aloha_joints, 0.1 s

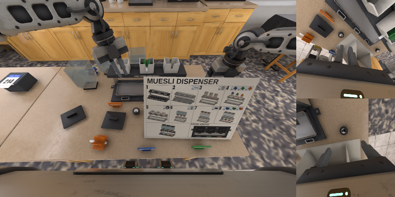R joints 109 57 -125 95 -80 71 32, 460 -330 931, 0 0 -100, 2 -100 0, 92. L joints 100 37 -98 93 -66 81 84, 443 109 1015, -16 -26 -95, 52 -84 14, 15. Torso joints 429. Base. Head 0 54. Camera 113 0 1292, 58 0 -81, 0 -100 0
[1.746, 0.649, -1.714, 1.619, -1.144, 1.416, 1.461, 0.14, 1.909, 0.995, -2.177, 1.651, -1.402, 1.241, 0.551, 0.84, 0.429, 0.000, 0.000, 0.000, 0.000, 0.950]

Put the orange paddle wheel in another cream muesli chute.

[1.780, 0.722, -1.744, 1.747, -1.117, 1.464, 1.645, 0.14, 1.909, 0.995, -2.177, 1.652, -1.403, 1.241, 0.552, 0.84, 0.429, 0.000, 0.000, 0.000, 0.000, 0.949]
